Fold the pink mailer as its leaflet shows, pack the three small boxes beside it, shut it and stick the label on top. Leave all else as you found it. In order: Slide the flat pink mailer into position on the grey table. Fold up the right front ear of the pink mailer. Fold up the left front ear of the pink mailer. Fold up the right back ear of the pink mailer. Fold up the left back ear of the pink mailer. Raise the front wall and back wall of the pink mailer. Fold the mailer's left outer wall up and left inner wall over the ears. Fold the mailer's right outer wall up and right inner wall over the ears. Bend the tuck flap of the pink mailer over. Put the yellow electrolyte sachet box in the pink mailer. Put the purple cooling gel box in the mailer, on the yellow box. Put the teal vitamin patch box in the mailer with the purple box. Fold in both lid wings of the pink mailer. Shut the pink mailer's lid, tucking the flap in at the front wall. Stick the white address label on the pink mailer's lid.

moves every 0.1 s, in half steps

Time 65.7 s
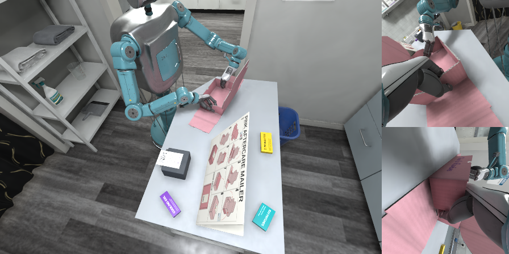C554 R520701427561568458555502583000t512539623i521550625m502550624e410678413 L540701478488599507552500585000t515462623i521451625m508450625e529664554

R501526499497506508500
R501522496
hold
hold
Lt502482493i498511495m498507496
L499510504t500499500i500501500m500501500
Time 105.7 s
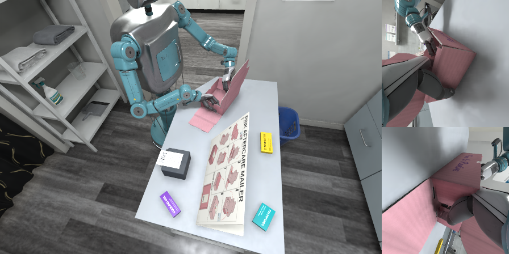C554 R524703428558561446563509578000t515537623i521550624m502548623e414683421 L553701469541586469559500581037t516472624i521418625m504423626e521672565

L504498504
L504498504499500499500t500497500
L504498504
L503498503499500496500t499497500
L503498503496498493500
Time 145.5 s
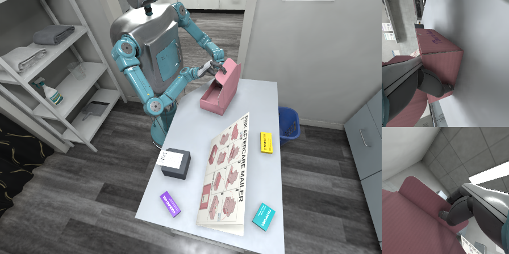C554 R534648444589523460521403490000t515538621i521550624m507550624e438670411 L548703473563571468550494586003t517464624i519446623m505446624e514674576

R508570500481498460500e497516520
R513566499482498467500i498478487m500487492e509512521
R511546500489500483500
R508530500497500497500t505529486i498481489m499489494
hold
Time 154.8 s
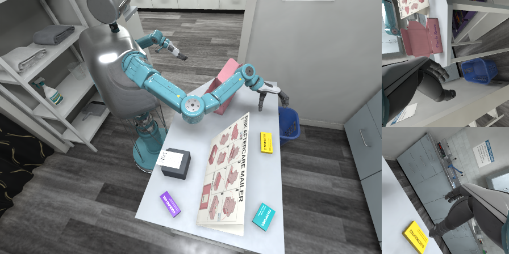C554 R585664389518591463598479495090t515494625i521600625m504599625e492631366 L475682543561567541448495585035t515479624i521428625m504428625e373670569

R516580414486520525500
R506586417484518526500
R492590422484518524500
R482588435486516521500e508516517
R484556463491510513500
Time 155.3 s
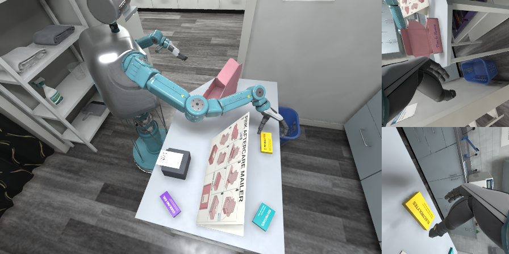C554 R583687369491587451598499481090t515494625i521600625m504599625e495637372 L475682543561567541448495585035t515479624i521428625m504428625e373670569

R493518487
R498500500500500500500
hold
R500504500t500502500i500497500m500497500
R496532502500502500500t500504500i500495500m500495500
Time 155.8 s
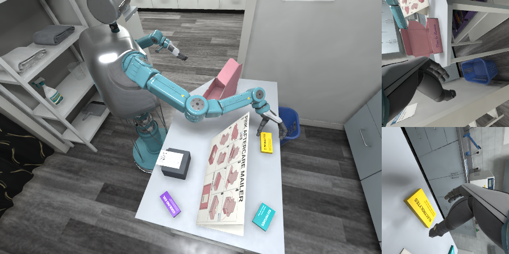C554 R583688368490587451598500480087t515495625i521598625m504598625e495637372 L475682543561567541448495585035t515479624i521428625m504428625e373670569

R492562503i500495500
R492570503t500503500i500495500m500495500
R496558500t500503500i500495500m500495500
R498538502t500503500i500495500m500495500
R500522500t500503500i500495500m500495500
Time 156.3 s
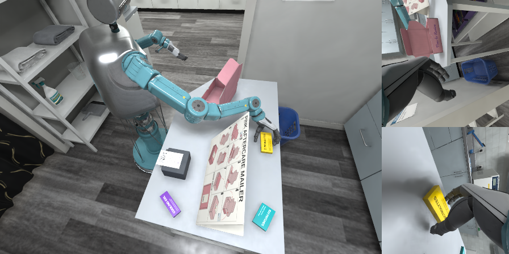C554 R581703369490587451598500479074t515501625i521590625m504590625e495643376 L475682543561567541448495585035t515479624i521428625m504428625e373670569

R500510500t500503500i500495500m500495500
R500504500t500503500i500495500m500495500
Rt500503500i501495500m500495500
Rt500503500i501495500m500495500
Rt500503500i501495500m500495500
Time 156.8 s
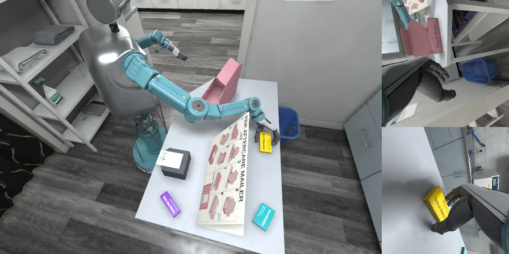C554 R582703368490587451598499479065t515505625i521586625m504584625e495643376 L475682543561567541448495585035t515479624i521428625m504428625e373670569

Rt500503500i500495500m500495500
Rt500503500i500495500m500495500
Rt500503500i500495500m500495500
Rt500503500i500495500m500495500
Rt500503500i501495500m500495500
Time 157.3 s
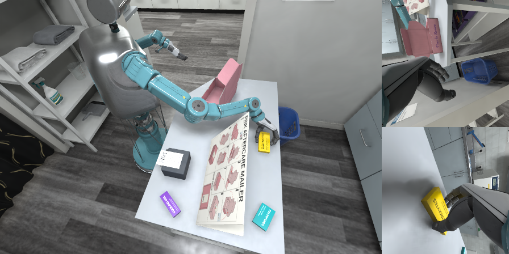C554 R582703369490587451598499479055t515509625i520580625m504577625e495643376 L475682543561567541448495585035t515479624i521428625m504428625e373670569

Rt500503500i501495500m500495500
R500500500t500499500i501495500m500500499
R500496500i500495500m500501500
R500490500i500495500
R500468500t500501500i499500500
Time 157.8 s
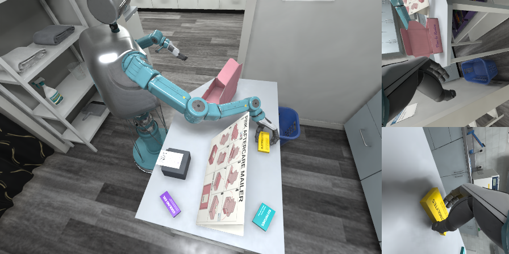C554 R581702369490587451598500479054t515507625i521575625m504577626e495643376 L475682543561567541448495585035t515479624i521428625m504428625e373670569

R500454500t500507500i500499500m500498500
R500466500t500512499i500496499m500496499
R500488500t500513499i500493499m500496499
Rt500512499i500491499m500493499
Rt500501500i500500501m500499500
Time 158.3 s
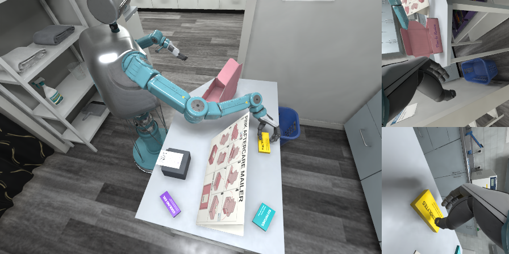C554 R582696369490587451598500479033t515521624i521568624m504571625e495640374 L475682543561567541448495585035t515479624i521428625m504428625e373670569

Rt500503501i500498501m500496501
Rt500503501i500497501m500496501
Rt500504500i500495500
R500500500t500506500i500494500m500494500
Rt500506500i500494500m500494500
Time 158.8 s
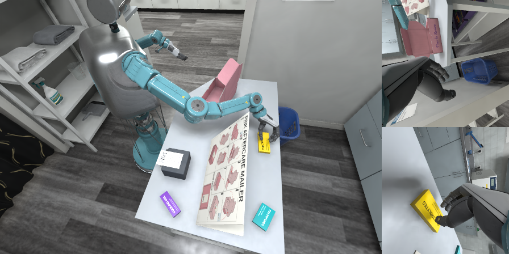C554 R582696369490587451598500479024t515525625i521564626m504565626e495640374 L475682543561567541448495585035t515479624i521428625m504428625e373670569

Ri500494500m500494500
R500498500t500499500i500504500m500504500
R500490500t500492500i500512500m500511500
R500480500t500486500i500518500m500516500
R500474500t500483500i500519500m500517500
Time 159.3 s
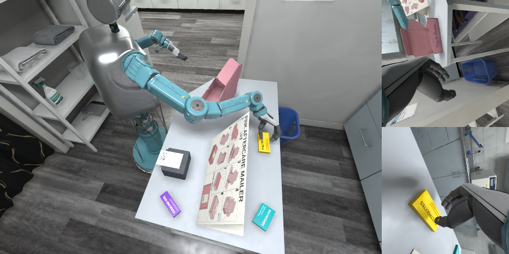C554 R582693369490587451598500479040t515519625i521574626m504574626e495640373 L475682543561567541448495585035t515479624i521428625m504428625e373670569

R500472500t500482500i500519500m500519500
R500472500t500481500i500519500m500519500
R500474500t500483499i500516499m500517499
R500484500
hold
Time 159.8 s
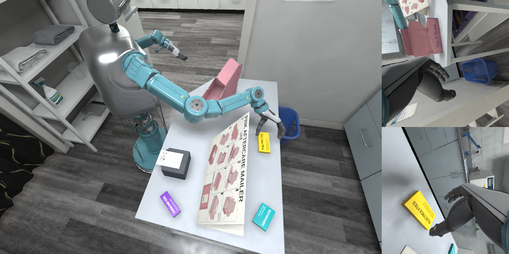C554 R582687369490587451598500479087t515496624i521598625m504598625e494637372 L475682543561567541448495585035t515479624i521428625m504428625e373670569

Rt500498500i500502500
hold
R500504500t500504500i500496500m500497500
R494528501500498500500t500506500i500494500m500494500
R486558501500496500500
R488568501t500506500i500494500m500494500
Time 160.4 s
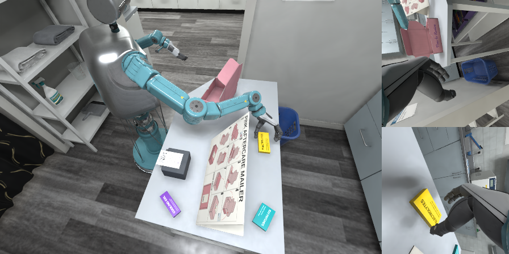C554 R580695369490586451598500481078t516500624i521594625m504594625e493639371 L475682543561567541448495585035t515479624i521428625m504428625e373670569

R492560503t500506500i500494500m500495500
R496544502t500506500i500494500m500495500
R500528500t500506500i500494500m500495500
Rt500505500i500494500m500495500
R500504500t500505500i500494500m500495500
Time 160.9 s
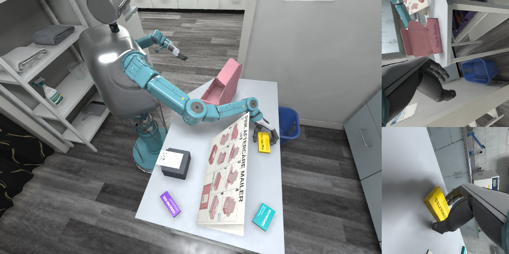C554 R579704369491587451598499481062t516508624i521585625m504586625e493643373 L475682543561567541448495585035t515479624i521428625m504428625e373670569

Rt500505500i501494500m500495500
Rt500505500i501494500m500495500
Rt500504500m500495500
Rt500504500i500495500m500495500
Rt500504500i500495500m500500501
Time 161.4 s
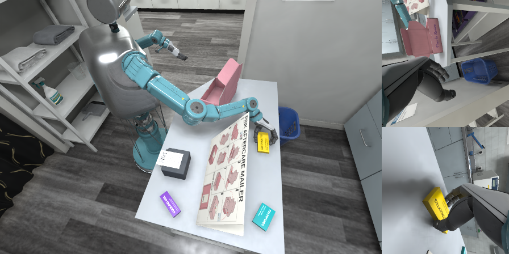C554 R579704369491587451598499481053t516513624i521581625m504580625e493643373 L475682543561567541448495585035t515479624i521428625m504428625e373670569

Rt500499500m500501500
Rt499500500i501500500m500499500
Rt500505500i501497500m500497499
Rt500510499i500494500m500496499
Rt501513499i500492500m500496500
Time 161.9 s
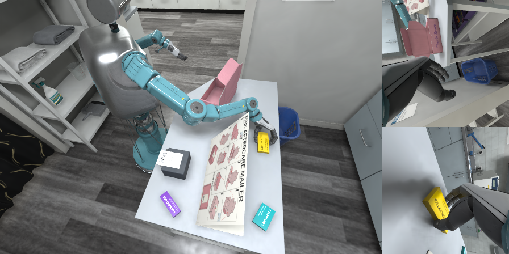C554 R579704369491587451598499481051t515514624i520581625m504580625e493643373 L475682543561567541448495585035t515479624i521428625m504428625e373670569

R498498500
R498490500i500491499m500494499
R500470500t500511499
R502452500
R500462500
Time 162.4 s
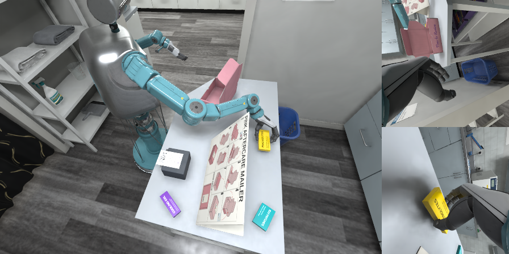C554 R579698369491587451598500481050t515514625i521579625m504579625e493641372 L475682543561567541448495585035t515479624i521428625m504428625e373670569

hold
hold
hold
R512458523500478500500
R525418548500456500500
R520402564500450500500
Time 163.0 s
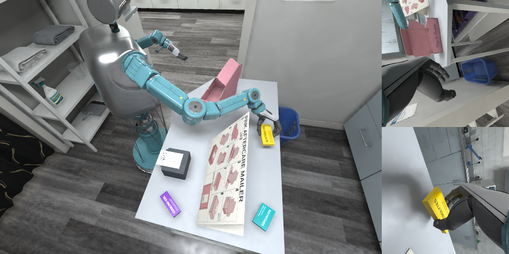C554 R582688374499587450600500497050t515514625i521579625m504579625e492637369 L475682543561567541448495585035t515479624i521428625m504428625e373670569

R509408571500448500500
R497414577500448500500
R490418581500450502500
R482422586502452502500
R477426589502454500500e501474494
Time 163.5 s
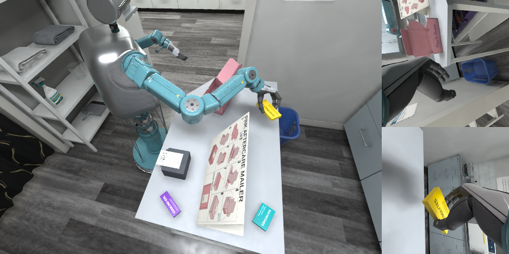C554 R582664395521587455590500543050t515514625i521579625m504579625e492629365 L475682543561567541448495585035t515479624i521428625m504428625e373670569

R471432589500454500500
R467436590500456500500
R463438592500458502500
R461440592500460502500
R457446593502462500500
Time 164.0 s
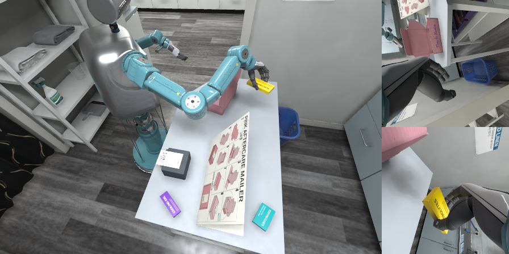C554 R575648418536586465569500573050t515514625i521579625m504579625e495626368 L475682543561567541448495585035t515479624i521428625m504428625e373670569

R455450593502464500500
R451452595500464500500
R449458595500466502500
R445462596500470502500
R443466594500472500500
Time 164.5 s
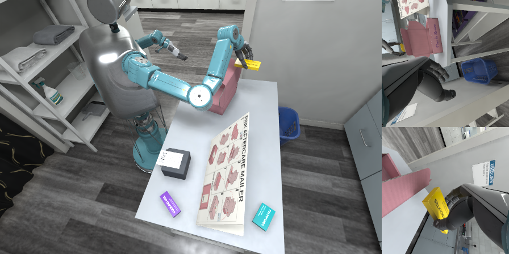C554 R560635447546587480539500592050t515514625i521579625m504579625e502627379 L475682543561567541448495585035t515479624i521428625m504428625e373670569

R439472594500472500500
R437476595500474500500
R435482595502476500500e522494560
R433490595502478500500
R429498591500480502500
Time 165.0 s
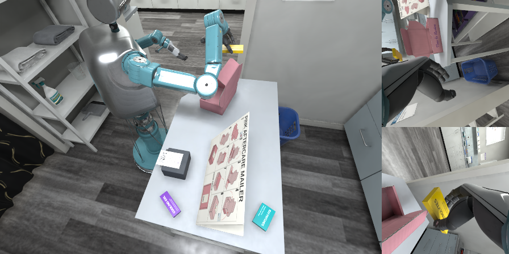C554 R543629473550586492516500599050t515514625i521579625m504579625e508626395 L475682543561567541448495585035t515479624i521428625m504428625e373670569

R426506590500482502500
R424516586500486500500
R422526582500488500500
R421540574502488500500
R422554566502490500500
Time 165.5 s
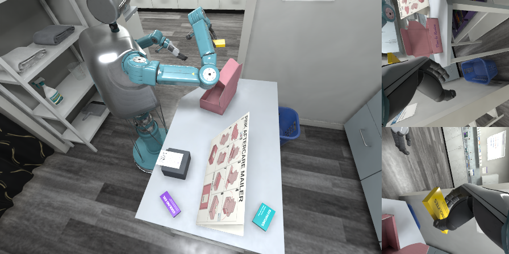C554 R522635496550586498503500600050t515514625i521579625m504579625e510630413 L475682543561567541448495585035t515479624i521428625m504428625e373670569

R425566556
R426576545500496502500
R431588533
R440588522500498500500
R463556512
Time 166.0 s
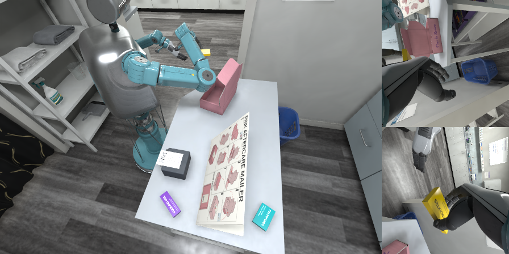C554 R505654506550587500500500600050t515514625i521579625m504579625e506642422 L475682543561567541448495585035t515479624i521428625m504428625e373670569

hold
hold
hold
hold
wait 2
R500498498
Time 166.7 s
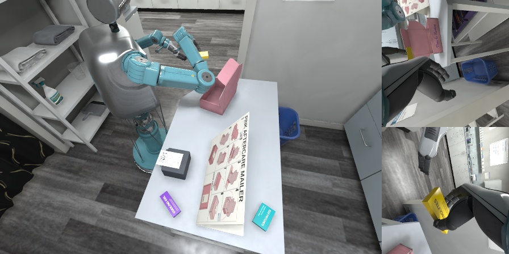C554 R502658507550587500499500600050t515514625i521579625m504579625e505644422 L475682543561567541448495585035t515479624i521428625m504428625e373670569

hold
hold
hold
B500500497
Rt501513498 B500500486
B500500472
